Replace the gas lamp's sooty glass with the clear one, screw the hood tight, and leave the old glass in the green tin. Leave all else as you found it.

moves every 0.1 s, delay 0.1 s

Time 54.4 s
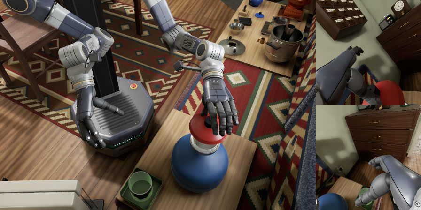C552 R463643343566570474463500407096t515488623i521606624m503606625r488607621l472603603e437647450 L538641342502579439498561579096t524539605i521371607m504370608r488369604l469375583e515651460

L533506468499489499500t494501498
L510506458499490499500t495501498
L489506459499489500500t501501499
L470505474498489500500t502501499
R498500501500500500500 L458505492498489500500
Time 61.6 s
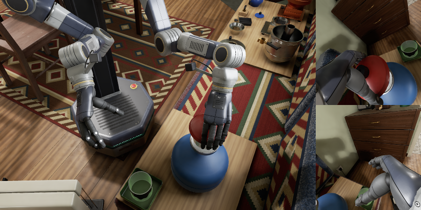C552 R463643343566571474463500407096t515488623i521606624m503606625r488607621l472603603e437646450 L537658351500600499525501597096t517522618i520385620m503387622r486390620l472397602e508636436

L499481502496501501500t499508495i501488491m501492493r501490493l499487490
L500469503493500501500t498512490i501482484m501484486r501483487l498484486
L499463505492499502500t497510491i501486487m501487489r501486489
L498465514489497502500t499505494r500491493
L497473525486495502500t500501497i500499498r500495496l499496495
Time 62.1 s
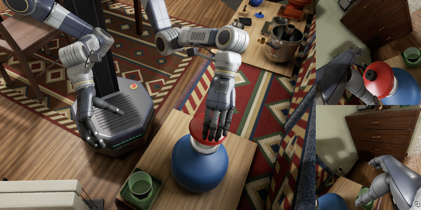C552 R463643343566571474463500407096t515488623i521606624m503606625r488607621l472603603e437646450 L537643353498599488525512596096t515536608i521370607m504371609r488373607l470379588e508636435

L495483536485493502500l499497496
L494490542485491502500r500499499
L494494544484491502500
L494495543484491502500
L494495543485491502500
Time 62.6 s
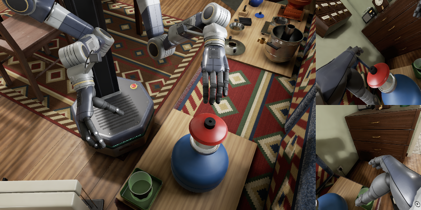C552 R463643343566571474463500407096t515488623i521606624m503606625r488607621l472603603e437646450 L534635372499591459510541591096t516536606i521370607m504370608r487369604l470377586e500652448

L494495542486491502500
L494495537487492502500
L495497529490494502500
L497499516495497501500
hold
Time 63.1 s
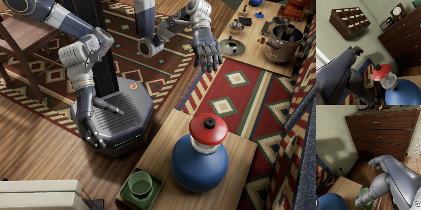C552 R463643343566571474463500407096t515488623i521606624m503606625r488607621l472603603e437646450 L532631391503579439497561579096t516536606i521370607m504370608r487369605l470377586e489664467

L499501500500500500500
L499501500
hold
hold
hold
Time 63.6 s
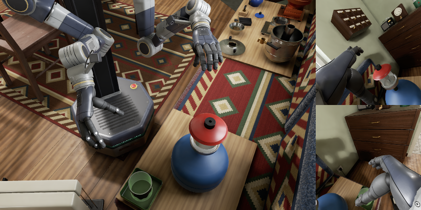C552 R463643342566571474463500407096t515488623i521606624m503606625r488607621l472603603e437646450 L532631391503579439497561579096t516536606i521370607m504370608r487369605l470377586e488665468

hold
hold
hold
hold
hold
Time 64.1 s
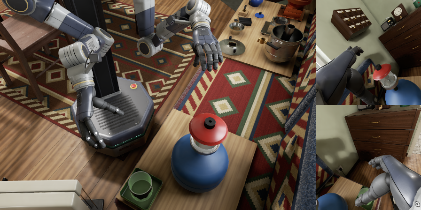C552 R463643342566571474463500407096t515488623i521606624m503606625r488607621l472603603e437646450 L532631391503579439497561579096t516536606i521370607m504370608r487369605l470377585e488665468

done
